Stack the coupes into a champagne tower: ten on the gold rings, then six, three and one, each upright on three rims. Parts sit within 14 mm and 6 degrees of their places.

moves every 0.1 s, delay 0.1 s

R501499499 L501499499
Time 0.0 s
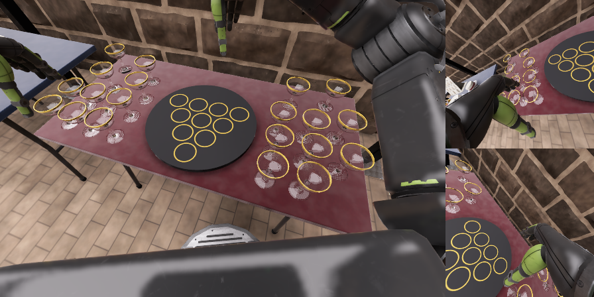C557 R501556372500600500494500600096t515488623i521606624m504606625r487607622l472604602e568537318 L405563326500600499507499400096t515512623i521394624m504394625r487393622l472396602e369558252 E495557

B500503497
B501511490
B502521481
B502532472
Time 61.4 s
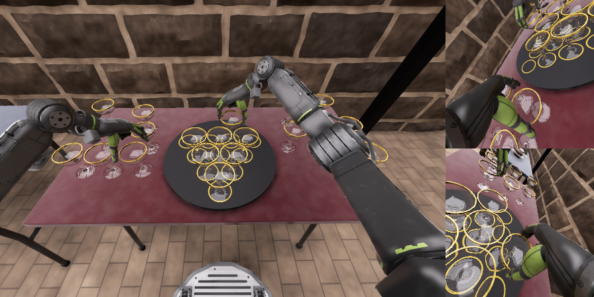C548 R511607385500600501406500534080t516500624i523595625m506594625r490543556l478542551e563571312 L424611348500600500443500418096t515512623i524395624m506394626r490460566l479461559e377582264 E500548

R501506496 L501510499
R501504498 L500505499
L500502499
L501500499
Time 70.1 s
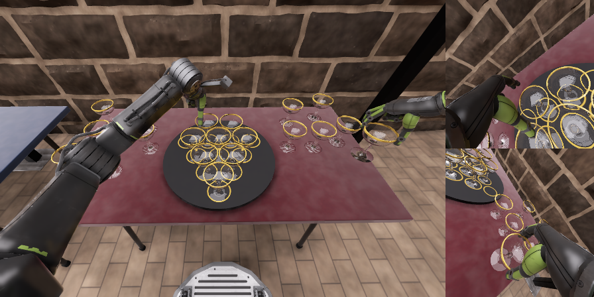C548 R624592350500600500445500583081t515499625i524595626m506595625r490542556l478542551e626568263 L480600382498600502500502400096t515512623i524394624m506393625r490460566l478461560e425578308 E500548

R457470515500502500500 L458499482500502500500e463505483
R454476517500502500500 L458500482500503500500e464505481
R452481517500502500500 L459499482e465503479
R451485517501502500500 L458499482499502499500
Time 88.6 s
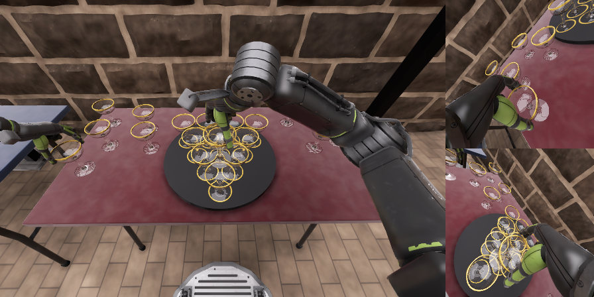C548 R499577336502600501458499591096t515487623i524606624m506606626r490541566l479539559e577566310 L369611347500600500466500406082t515500626i524403626m506404626r491460561l480461555e369567251 E500548

R522483508e519483496 L522455500500501500500
R534496512500501501500e528498490 L533460501t501489501i499507501m500505500r500499497l500499498
R542504515e534507485 L542468503500501500500
R546509517500501500500 L547475504
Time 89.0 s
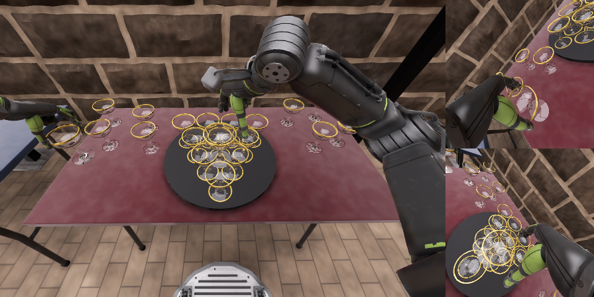C548 R510573341501600502459499591096t515487623i524606624m506606626r490541566l479539559e586560308 L380593348500600500465500406081t514500626i524403626m506404626r491459558l479460552e370565254 E500548

R546511518500501500500 L550482503500501500500r499499499l500499499
R546510518 L551485503
R546510517500501500500 L552487504500501499500
R546510517500502500500 L552487504500502499500r500498499l500499500
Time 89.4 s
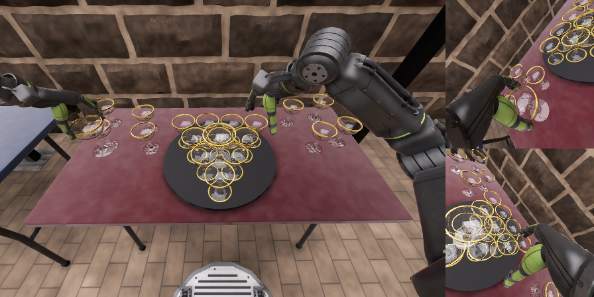C548 R530578349501600502460499591096t515487623i524606624m506606626r490541566l479539559e601564299 L402586350499600500464500407081t515500626i524403626m506404626r490458556l478459551e372567261 E500548

R546510518 L552488503
R547510518500501501500 L552488503500501500500
R547510518500501501500 L552488504500501500500
R546510517500501500500 L552487504
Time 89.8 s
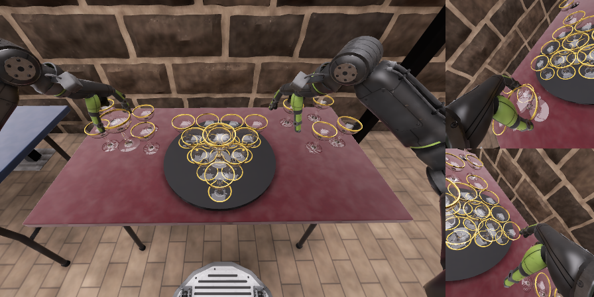C548 R551583357500600501461499592096t515487623i524606624m506606626r490541566l479539559e611567290 L424581352500600500462500408081t515500626i524403626m506404626r490457556l478458551e378570273 E500548

R546510518500502500500 L552487504500502499500
R546510518 L551487504e525496532
R545511517500501500500 L551488504e528494532
R545512517 L551488503501501500500e532493532
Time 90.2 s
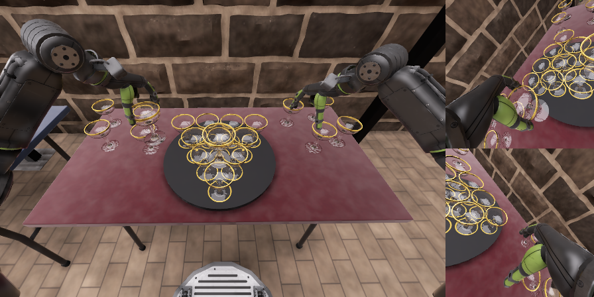C548 R571588365500600500463500593096t515487623i524606624m506606626r490541566l479539559e616568283 L447576354500600500460500408081t515500626i524403626m506404626r490457556l478458551e388570288 E500548

R543515517500501500500 L551489503e534493530
R542520517 L552489504500501500500e535491528
R538524515501501500500 L550496504
R533528513501502500500 L546505504500501499500
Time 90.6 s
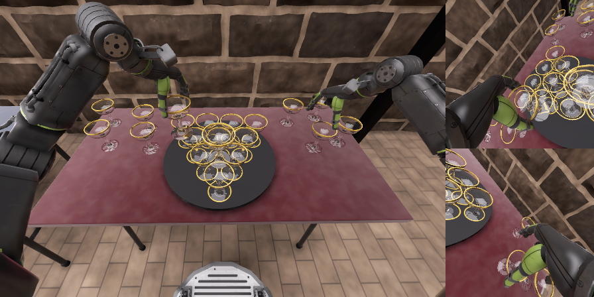C548 R590596373500600500464500593096t515487623i524606624m506606626r490541566l479539559e617569281 L470572356500600500459500409081t515500626i524403626m506404626r490457556l478458551e402566301 E500548

R525527509 L538511502
R515520506 L525513501
R508512503 L513509500
L503503499
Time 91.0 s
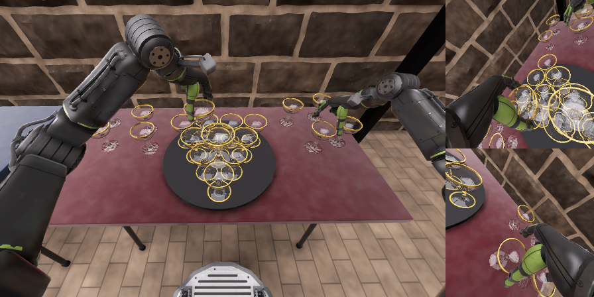C548 R600607376499600500466500594096t515487623i524606624m506606626r490541566l479539559e616573281 L485577357500600500458500409081t515500626i524403626m506404626r490457556l478458551e414567307 E500548

hold
hold
hold
hold
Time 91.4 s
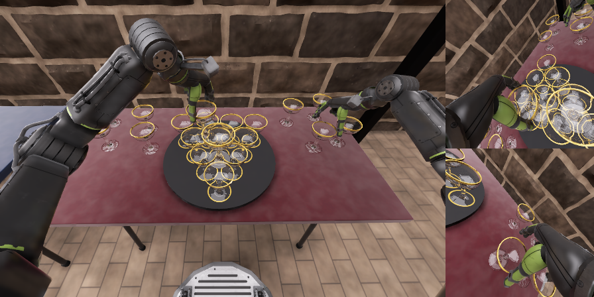C548 R601607377500600500466500594096t515487623i524606624m506606626r490541566l479539559e616573281 L485577357500600500458500409081t515500626i524403626m506404626r490457556l478458551e415568307 E500548

hold
R497498499 L498499499
hold
L498499499
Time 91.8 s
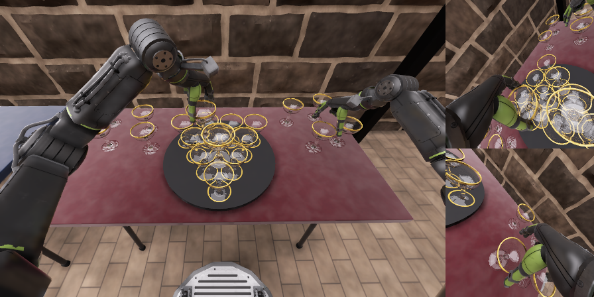C548 R600607377500600500466500594096t515487623i524606624m506606626r490541566l479539559e616573281 L485578357500600500458500409081t515500626i524403626m506404626r490457556l478458551e414568307 E500548

hold
hold
R500504499 L500502497501501501500
R500509499 L502506495501501502500
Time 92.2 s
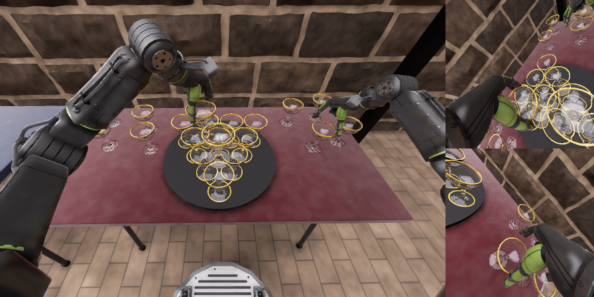C548 R600607377500600500466499594096t515487623i524606624m506606626r490541566l479539559e616573281 L485578357500600500458500409081t515500626i524403626m506404626r490457556l478458551e414568307 E500548

R500512499 L502507496501500502500
R500511499 L501507497501500502500
R500508499 L500505498
R500504499 L499502498
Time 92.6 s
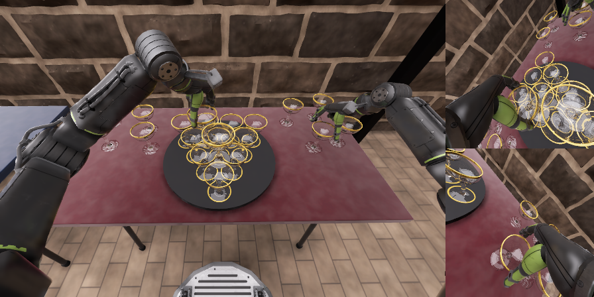C548 R601613377500600500466500594096t515487623i524606624m506606626r490541566l479539559e616575280 L486582356497600501457500410081t515500626i524403626m506404626r490457556l478458551e414570307 E500548

R499501499
L499499499
hold
hold
Rt500508502i500492502m500494500 L499499499t500492501i500505501m500504500
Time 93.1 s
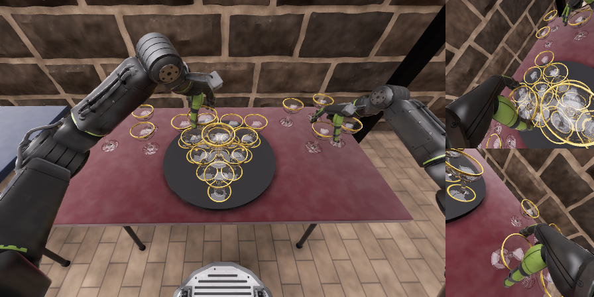C548 R601614377500600500466500594096t515487623i524606624m506606626r490541566l479539559e616576280 L486582356497600502457500409081t515500626i524403626m506404626r490457556l478458551e414570307 E500548

Rt500514502i500485501m500488500 Lt500497500i500502500m500501500
Rt500514502 Lt500501500i500499500m500499500
Rt501507501i500501500m500501500 Lt500503500i500498500m500497500
Rt501505503i500502501m500503500r500500499 Lt500504500i500495500m500495500
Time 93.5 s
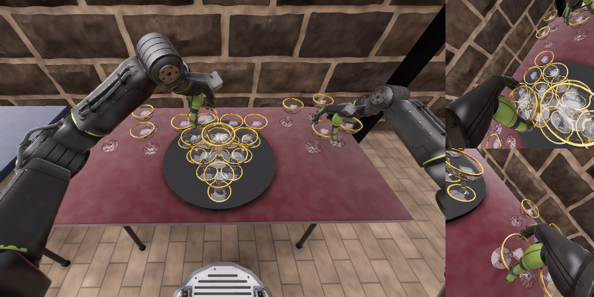C548 R601614377500600500466500594087t514494623i524596625m506596626r490541566l479539559e616576280 L486582356497600502457500410084t515502625i524402626m506403626r490457556l478458551e414570307 E500548

R499498500500500500500t501509503i499497502m500499500r500500497l500500497 Lt500508498i500493499m500491500r500502504l501502502
Rt500508501i499490502m500495500l501500497 Lt501508498r500501503l500501502
Rm500495500r500500497 Lr500502507l501502506
Rt500510501i499490501m500496500r500500497l501501498 Lr500500504l500501503
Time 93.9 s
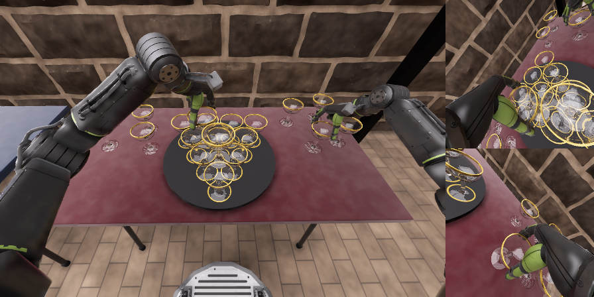C548 R601614377500600500466500594084t515498626i524598626m506597626r490541563l479539557e615576280 L486582356497600501457500410096t515510624i524396625m506394626r490458559l478459553e414570307 E500548

Rt500510501m500496500l501501498 Lr500501503l501502503
Rt500511501m500496500r500500497l500500498 Lr500500502l500501503
R499498499t501512501i500492501m500496500r500500497l500500498
R499496499l500500498 L499498499r500500502
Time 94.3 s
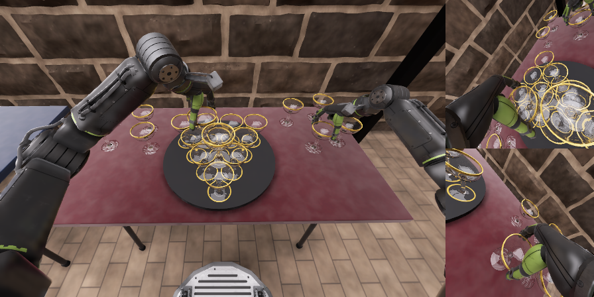C548 R601614377500600500466500594082t514498625i523596626m506595626r491541560l479540554e615576280 L486582356497600501457500410096t515512623i524396625m506394626r490459563l479461558e414570307 E500548

R499487499t501511501r499501497l500501498 L499491499r500500502l500500501
R498476499 L499483499
R493464498500499500500 L496478499r500501501
R486455496i499492501m500496500r500501499l500501499 L491479501500501500500
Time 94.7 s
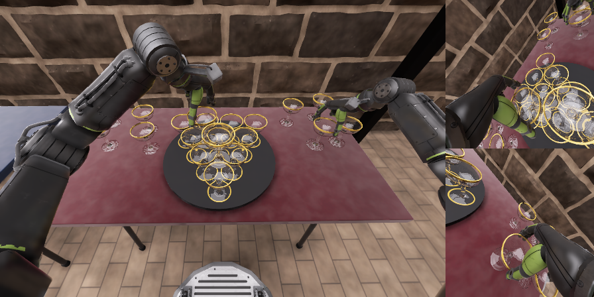C548 R600608377500600500466500594081t514499625i524596626m506595626r490541557l479541552e615574281 L486577356497600502457500410096t515512623i524396625m506394626r490459565l478461559e415568307 E500548

R475455494500499499500 L483487504
R465461492 L474498507500502499500
R458469490500499500500r500501499 L467508510500502499500
R454475489500498500500 L463513511500502499500
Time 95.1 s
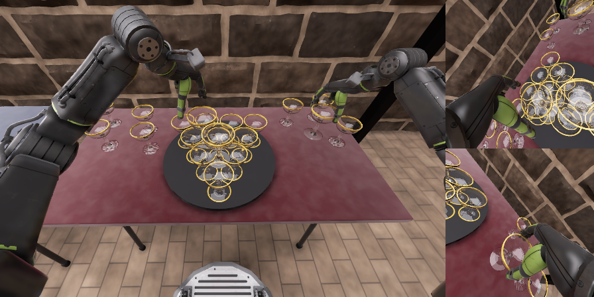C548 R588590374500600500464500593081t514499625i523596626m506595626r490542557l478542551e615569284 L477574359498600502455500411096t515512623i524396625m506394626r490460566l478461559e411566306 E500548

R452480488e493493510 L462514511500503500500
R451482488499499500500 L461515512500503500500
R451483488499498501500 L460515512500503500500
R451484488 L460515511500503500500
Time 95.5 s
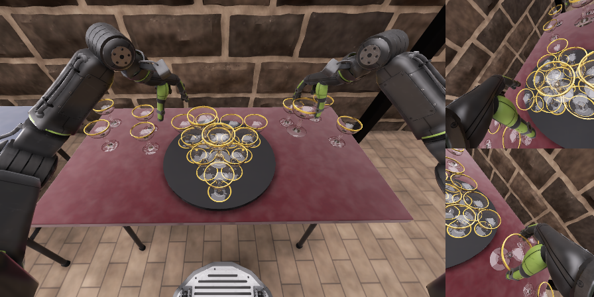C548 R567582370500600500462501593081t514499625i523596626m506595626r490543556l478542551e612566288 L461581364498600501452500413096t515512623i524396625m506394626r490460566l478461559e402570300 E500548

R451484488500499500500 L461515511500503499500
R450484488500498500500 L462516512500503499500
R451485488500498500500 L463518512500503500500
R452485488 L465520511500503500500
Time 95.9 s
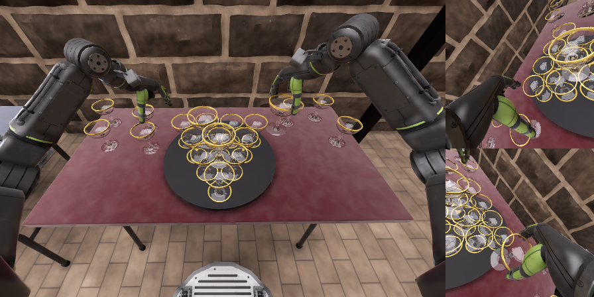C548 R546576365500600499460501592081t514499625i523596626m506595626r490543556l478542551e604564296 L444588370499600501447500415096t515512623i524396625m506394626r490460566l478461559e395573293 E500548

R452486488500499500500 L466523510500502500500
R452489488500498500500 L468524509500502500500
R454498489 L473525508500502500500
R459508490500499501500e477500511 L479524507501502500500
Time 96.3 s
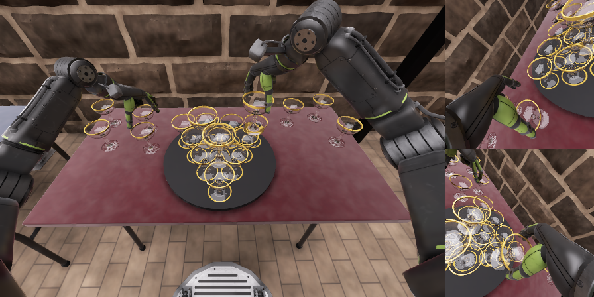C548 R527571361501600500458501591081t514499625i523596626m506595626r490543556l478542551e593561304 L431598374499600500444500417096t515512623i524396625m506394626r490460566l478461559e392576289 E500548

R470512492 L485520504
R482510494 L491513502
R492506496 L497505500500500500500
Li500498499
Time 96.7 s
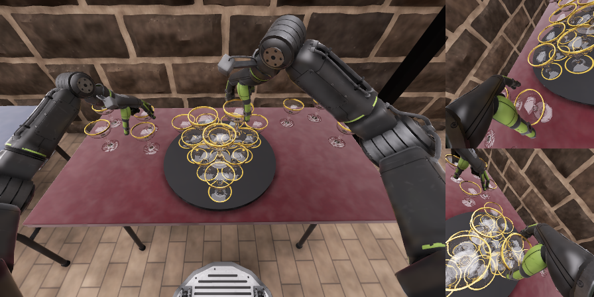C548 R512576358500600499458501591081t515499625i523596626m506595626r490543556l478542551e585563307 L424608377500600500443500418096t515512623i524396625m506394626r490460566l478461559e391579287 E500548

L501498499
hold
hold
hold
R502499499 L502498499
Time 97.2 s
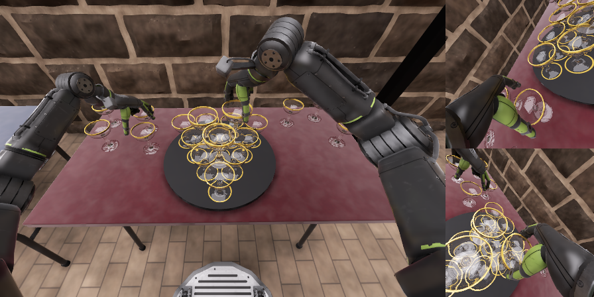C548 R512576358500600500458500591081t515499625i523596626m506595626r490543556l478542551e585563308 L423608377500600500443500418096t515512623i524399626m506394626r490460566l478461559e391579287 E500548

R503499499 L503498499
hold
Rt500510501i500492501
hold
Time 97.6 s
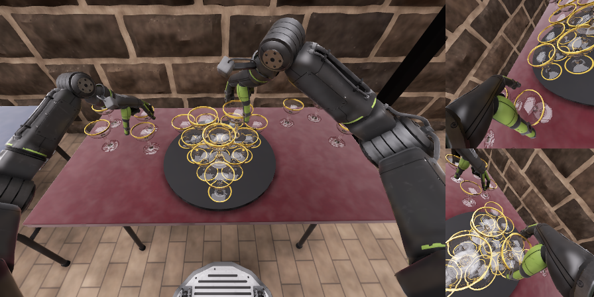C548 R512577358500600500458500591081t515499625i523596626m506595626r490543556l478542551e585563307 L424608377500600500443500418096t515512623i524399626m506394626r490460566l478461559e391579288 E500548

hold
R498503497501500499500 L501505498
R496507496502500498500 L501511497
R496509496 L501514498
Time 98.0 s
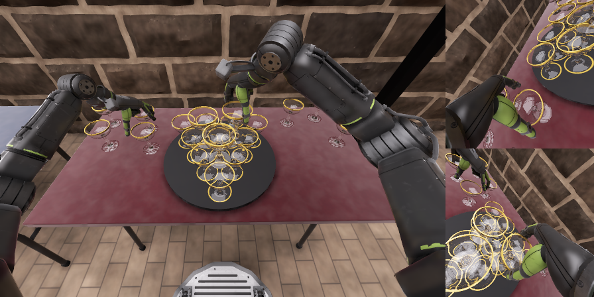C548 R512578357501600500458500591081t514498625i524595626m506594626r490543556l478542551e585563307 L424610377500600500443500418096t515512623i524399626m506394626r490460566l478461559e391579287 E500548

R497508496501500499500 L501513498
R499505498501500499500 L501510499
R500503499 L501505499
L501501499
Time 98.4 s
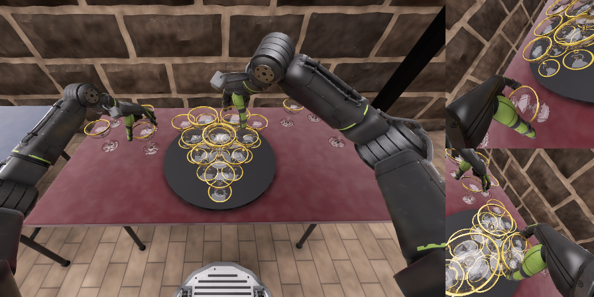C548 R510581357503600502458499591081t514498625i524595626m507594626r490543556l478542551e584565307 L424615376500600500443500418096t515512623i524399626m506394626r490460566l478461559e392582286 E500548

hold
hold
Rt500505501i500496501m500498500 Lt500489502i500509500m500512500
Rt501500500i500499500m500499500
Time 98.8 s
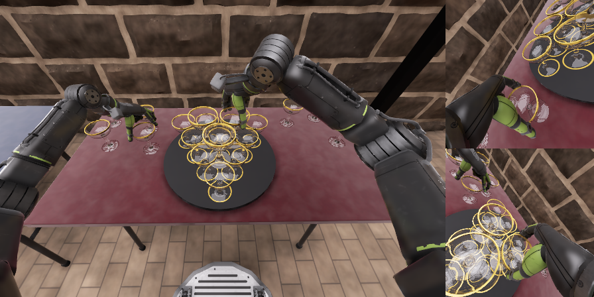C548 R510582357503600502458499591081t514498625i524595626m507594626r490543556l478542551e584566307 L424616376500600500443500418096t515512623i524399626m506394626r490460566l478461559e392582286 E500548

R501499499t500498500i500502500m500502500 Lt500488501m500511500
Rt500497500i500504500m500505500 Lt500499501i500495500m500497500
Rt500493499i500508499m500512500r500499502l500499501 Lt500494502i500498501m500498500r500500499l501499499
Rt501492498i500507499r500497503l500500503 Lt500489502i499503501m500502500r500500497l501499497
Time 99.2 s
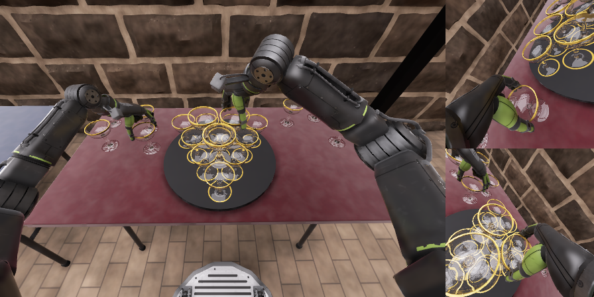C548 R510582357503600502458499591089t514494625i524599626m507598626r490543556l478542551e584566307 L424616376500600500443500418087t515504625i524402626m506402626r490460566l478461559e392582286 E500548

Ri500505499r500498506l500499503 Lt500487501m500505500
Rt501497499r500499504l501498506 Lm500505500r500500497
Rr500500503 Li500507501m500506500r500500497l500500498
Rr500500502l500500503 Lt500490501m500507500l500500498
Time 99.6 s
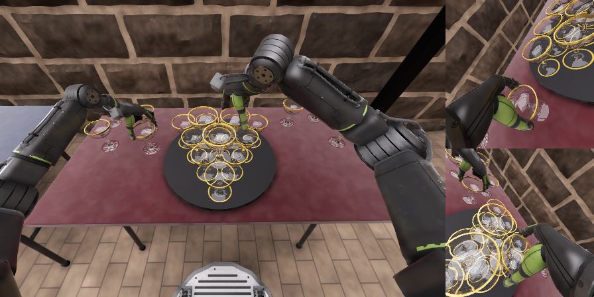C548 R510582357503600502458499591096t515488623i524605624m507607626r490540562l479540556e584566307 L424616376500600500443500418082t515500626i524402626m506402626r490460562l479460556e392582286 E500548

Rr500500502l500500502 Lt500489501i500507501r500500497l500499498
Rr500500502 Lr500500497l501499498
Rr500500502
Rr500500502 Li499506501r500499498l500499498
hold
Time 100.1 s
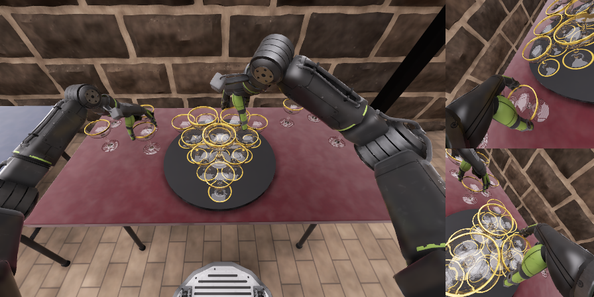C548 R510582357503600502458499591096t516488623i524605624m507607626r490540565l479539559e584566307 L424616376500600500443500418082t515500625i524403626m506403625r491460558l479459552e392582286 E500548

hold
Lr499499499l500499499
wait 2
Lr500499499
R501493499 L501493499
R502483499 L502483499500501500500e498490504
R505477500500501501500 L503470499500502500500
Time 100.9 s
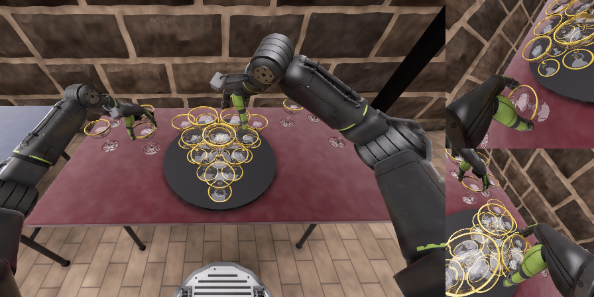C548 R510581357503600502458499591096t516488623i524605624m507607626r490540566l479539559e584565308 L424615376500600500443500418082t515500625i524403626m506403625r490458556l478458551e392582286 E500548

R512476501500502501500 L504459498500504500500
R524483504500503500500 L508452499500506500500
R537495507500505500500 L513450499500507500500
R545504510500506501500 L518451499500507500500
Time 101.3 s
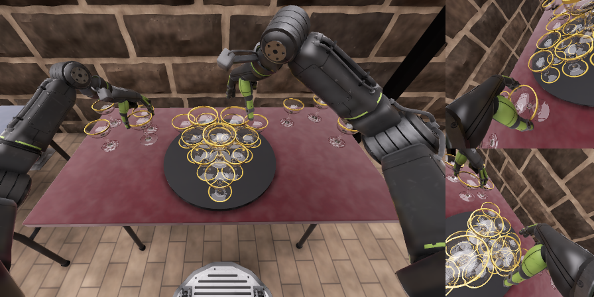C548 R516572358502600502460499592096t516488623i524605624m507607626r490540566l479539559e586560307 L426599376500600500438500422082t515500625i524403626m506403625r490458556l478458551e392574290 E500548

R549508511500506501500 L523452500500507500500
R550509511500506500500 L527455500500508500500
R549508510500507500500e527502482 L529459499500508500500
R549509510500507500500 L532461499500508500500
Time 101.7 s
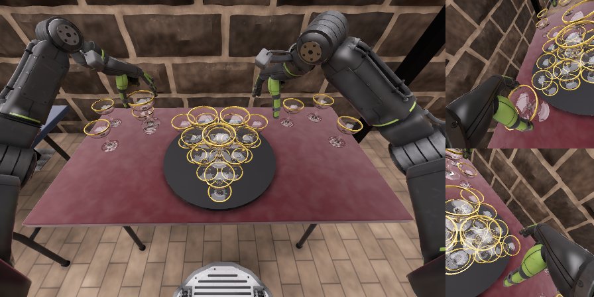C548 R536575363502600502469499595096t516488623i524605624m507607626r490540566l479539559e598564300 L435578377500600500429500429082t515500625i524403626m506403625r490458556l478458551e398565297 E500548

R549508511500507500500 L536462500500508500500
R549509511500507500500 L538465500500508500500
R550509511500508500500 L540466500500508500500
R549509511500508500500 L541469500500508500500
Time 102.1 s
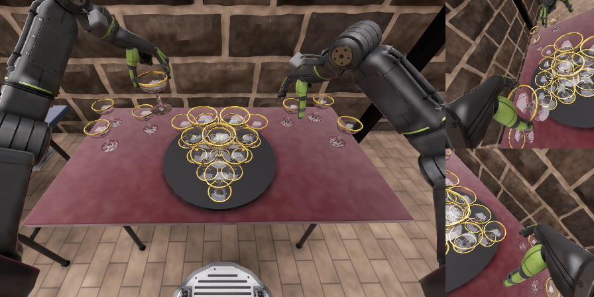C548 R558579368501600501479499598096t516488623i524605624m507607626r490540566l479539559e608565292 L450562377500600500421500438082t515500625i524403626m506403625r490458556l478458551e408555305 E500548

R548508511500508500500 L542472500500508500500
R548508511501508500500 L544475500500509500500
R548509511501507500500 L546479500501509500500
R549509511500507500500 L547486499501508500500
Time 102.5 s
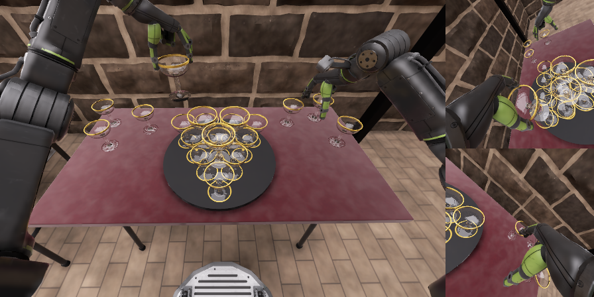C548 R579583373501600501491499600096t516488623i524605624m507607626r490540566l479539559e614566286 L469550377500600500414499449082t515500625i524403626m506403625r490458556l478458551e423544311 E500548

R548508511500508500500e505496495 L548494500500507500500
R547509511500508500500 L545504500500507499500
R547510510500507500500 L538515500500507499500
R545514510500506500500 L527528500500507500500
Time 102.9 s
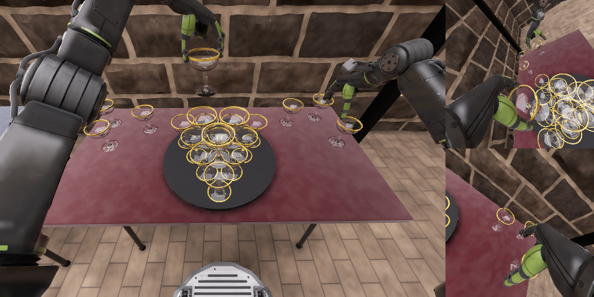C548 R601588378500600500503500600096t516488623i524605624m507607626r490540566l479539559e616565283 L490548377499600500408499460082t515500625i524403626m506403625r490458556l478458551e439538313 E500548

R543518510501506500500 L516539499501507500500e502524504
R539522510501507500500 L506545499501506500500
R534526508500506500500 L500544499500505499500
R526526505500504499500 L498537498500505499500
